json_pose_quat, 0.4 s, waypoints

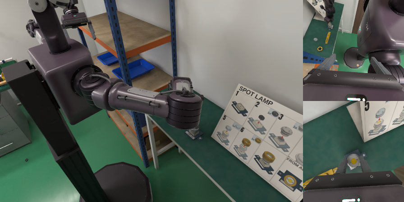R 457 -322 876, 36 -17 -92, -43 -90 0, 38. L 199 178 1283, -13 -59 -80, -99 5 12, 110. Base. Camera -88 -788 1621, 43 65 -63, 78 -62 -11
{"right": {"position": [0.457, -0.322, 0.876], "rotation": [0.044, 0.954, -0.219, 0.198], "gripper": 0.038}, "left": {"position": [0.199, 0.178, 1.283], "rotation": [0.265, 0.665, -0.676, 0.175], "gripper": 0.110}, "base": [0.000, 0.000, 0.000]}

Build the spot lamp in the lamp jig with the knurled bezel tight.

{"right": {"position": [0.457, -0.322, 0.869], "rotation": [0.044, 0.954, -0.219, 0.199], "gripper": 0.035}, "left": {"rotation": [0.266, 0.665, -0.676, 0.176]}}
